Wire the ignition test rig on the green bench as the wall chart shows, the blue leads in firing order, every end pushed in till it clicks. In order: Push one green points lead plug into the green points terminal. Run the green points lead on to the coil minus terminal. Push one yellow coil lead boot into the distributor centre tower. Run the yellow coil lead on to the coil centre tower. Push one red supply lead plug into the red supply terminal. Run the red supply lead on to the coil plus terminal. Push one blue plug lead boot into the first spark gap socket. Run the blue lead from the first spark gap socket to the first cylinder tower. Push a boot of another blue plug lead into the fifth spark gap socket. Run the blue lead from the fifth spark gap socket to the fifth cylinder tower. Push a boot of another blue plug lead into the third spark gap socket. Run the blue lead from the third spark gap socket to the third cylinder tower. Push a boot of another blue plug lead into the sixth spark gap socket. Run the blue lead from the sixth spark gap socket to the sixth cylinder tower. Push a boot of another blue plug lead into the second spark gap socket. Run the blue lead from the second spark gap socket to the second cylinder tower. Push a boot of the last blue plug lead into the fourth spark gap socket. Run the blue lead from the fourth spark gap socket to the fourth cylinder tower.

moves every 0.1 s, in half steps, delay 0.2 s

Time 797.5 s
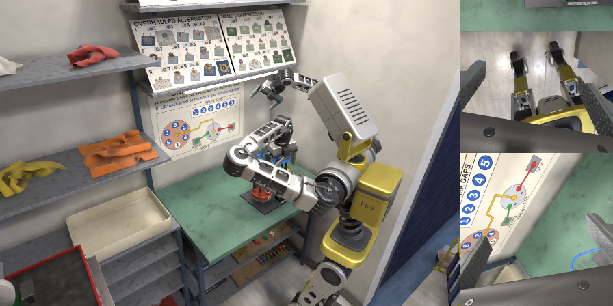C531 R537636602454574549585552502110e628623584 L553676511507599508591490540110e504628450

hold
hold
hold
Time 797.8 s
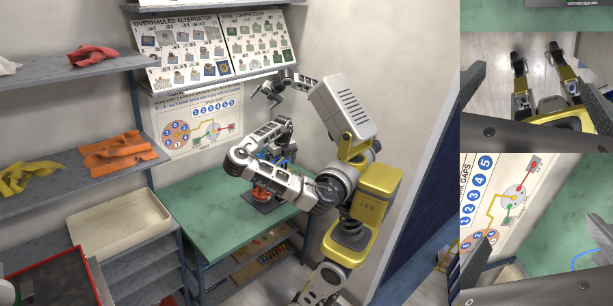C531 R537636602454574549585552502110e628623584 L553676511507599508591490540110e504628450

done
